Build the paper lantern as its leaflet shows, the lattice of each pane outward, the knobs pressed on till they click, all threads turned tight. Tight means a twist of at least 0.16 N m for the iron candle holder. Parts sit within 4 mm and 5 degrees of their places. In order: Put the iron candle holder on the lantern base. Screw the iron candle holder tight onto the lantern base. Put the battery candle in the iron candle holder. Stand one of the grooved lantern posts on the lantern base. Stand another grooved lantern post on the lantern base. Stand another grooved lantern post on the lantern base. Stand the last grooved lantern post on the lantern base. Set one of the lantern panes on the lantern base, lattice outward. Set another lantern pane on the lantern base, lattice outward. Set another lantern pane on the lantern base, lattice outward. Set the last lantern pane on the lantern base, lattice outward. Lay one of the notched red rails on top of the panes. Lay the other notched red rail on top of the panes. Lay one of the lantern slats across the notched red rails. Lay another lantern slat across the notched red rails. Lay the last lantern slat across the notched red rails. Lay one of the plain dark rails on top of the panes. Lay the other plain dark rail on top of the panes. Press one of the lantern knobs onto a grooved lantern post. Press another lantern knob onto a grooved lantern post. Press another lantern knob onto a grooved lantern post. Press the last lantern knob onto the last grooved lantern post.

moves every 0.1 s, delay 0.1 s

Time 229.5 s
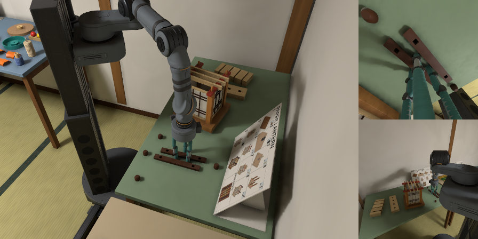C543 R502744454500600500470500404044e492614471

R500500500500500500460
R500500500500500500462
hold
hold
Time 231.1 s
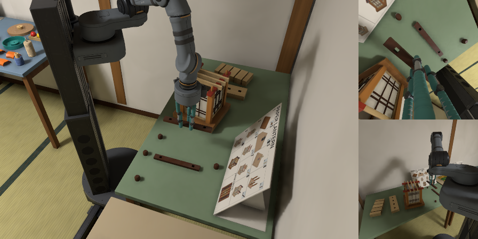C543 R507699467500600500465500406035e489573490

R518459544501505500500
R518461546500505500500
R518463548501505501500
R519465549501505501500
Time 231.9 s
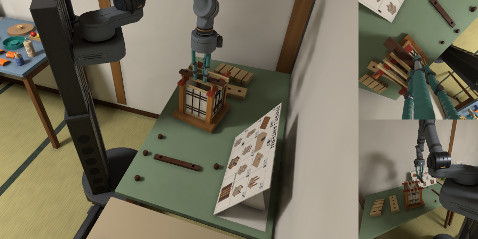C543 R524671509500600500452500412035e487554528

R523494558501503500500
R522498558501502500500
R521506556501502499500
R519513550501502499500
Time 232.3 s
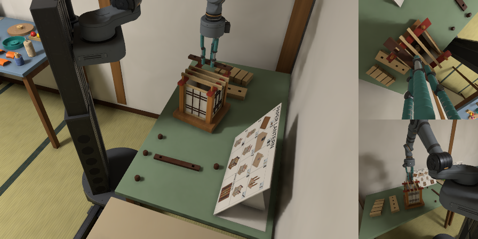C543 R533671534499600500449499414035e491557542

R512521532
R506524512
R502516501e504511501
hold
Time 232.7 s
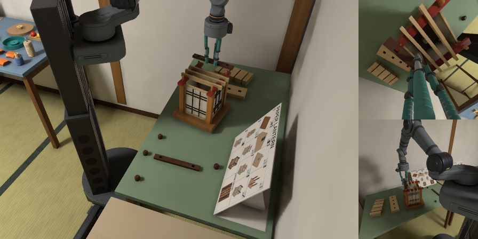C543 R537679542500600501448500415035e495563547

hold
hold
hold
R501502499500501500500
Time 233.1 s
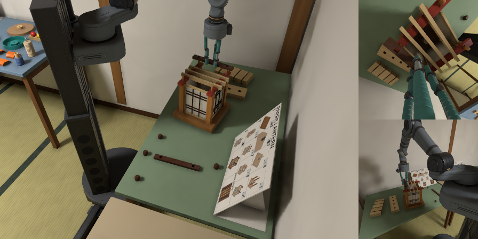C543 R537679542500600501448501415035e495563547

R500504499
R500505500
R500506500
R500506500
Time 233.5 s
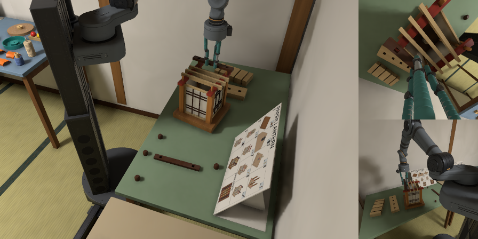C543 R537681542500600501447501415035e496564547

R500505500
R500505500
R500505500
R500505500
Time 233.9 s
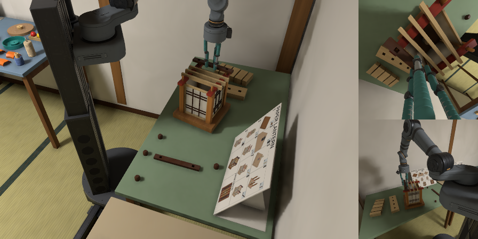C543 R537683542500600501447501415035e497565547

R500505500
R500505500
R500505500
R500505500
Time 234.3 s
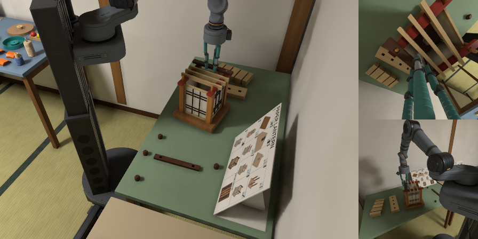C543 R537686542500600501447501415035e498567547

R500505500
hold
R500501500
hold
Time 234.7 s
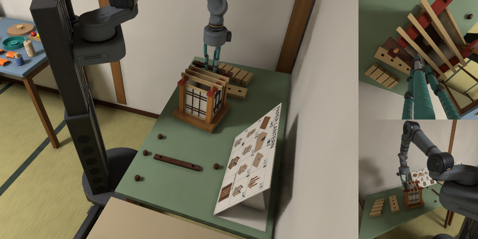C543 R537687542500600501447501415035e498568546

hold
R500500500500500500510
R500500500500500500509
hold
hold
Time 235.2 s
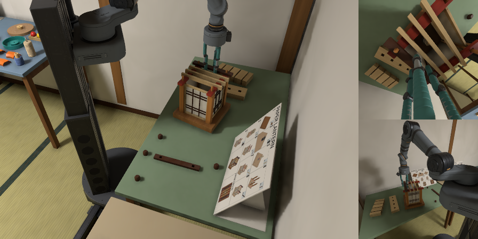C543 R537687542500600501447501415044e499568546

hold
hold
R500489499
R498477496500501500500
R489474481500506500500
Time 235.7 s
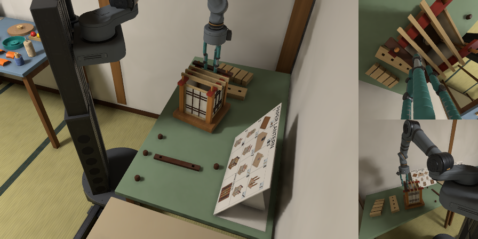C543 R537682541501600501447501415044e496564546

R480477465500510501503
R474485451500514501500
R471495445500515501500
R471504444500515501500
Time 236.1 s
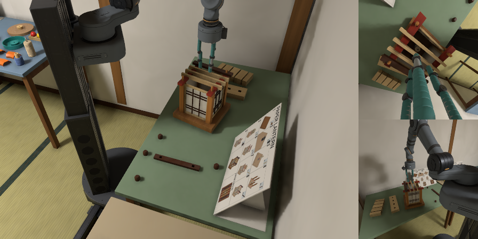C543 R526676523501600501432501427047e489557536

R472510444499515501500
R473518445499514501500
R475525446499513501503
R479530448499511500500
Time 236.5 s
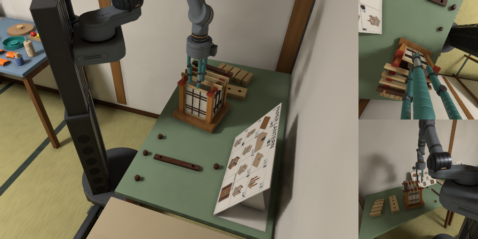C543 R515683499500600500418500442048e487560519

R481534449499511500503
R482536451499511500500
R482537451499511500500e500533456
R483538451499511500500e497535458
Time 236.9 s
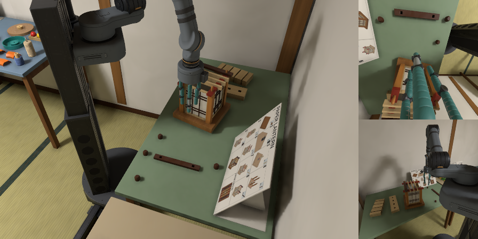C543 R506698478500600501410500457051e488572499

R484539452499511500500
R486540453499511500500
R487541454499511500500
R488544458499510499500
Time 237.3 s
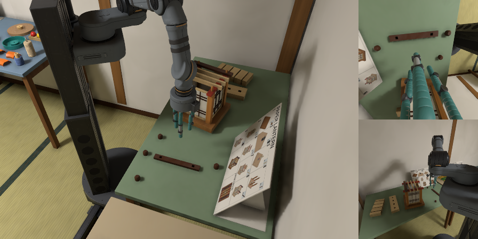C543 R500716458499600501404499473051e487588480

R489545464499508499500
R493539478499505499500
R498530491
R501516498
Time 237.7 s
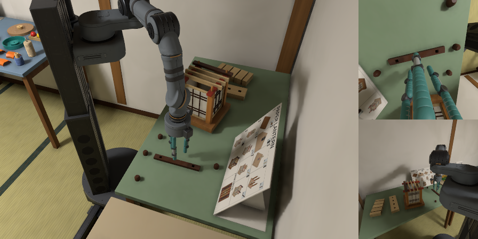C543 R496732448500600501402500481051e485604469

R502505500498500500500
hold
hold
R500509500
